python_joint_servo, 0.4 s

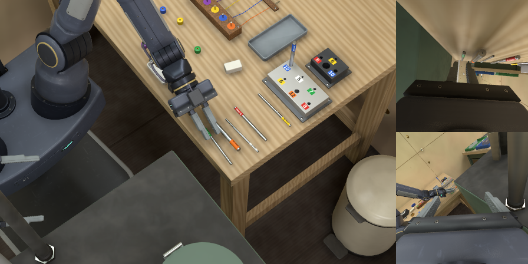R joints -12 -12 -12 128 66 45 96, 385 -94 238, 51 81 -28, 71 -58 -39, 110. L joints 9 15 -27 131 119 38 18, 466 320 31, 85 -18 -50, 20 98 0, 19. Torso joints 423. Camera 990 -159 1383, -36 30 -88, 70 72 -4
right.servo_j([-0.203, -0.211, -0.211, 2.238, 1.148, 0.784, 1.673])
right.gripper.move(0.110)
left.servo_j([0.161, 0.267, -0.466, 2.293, 2.077, 0.669, 0.310])
left.gripper.move(0.019)
torso.move(0.423)

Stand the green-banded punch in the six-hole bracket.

left.servo_j([0.167, 0.296, -0.469, 2.291, 2.098, 0.695, 0.284])
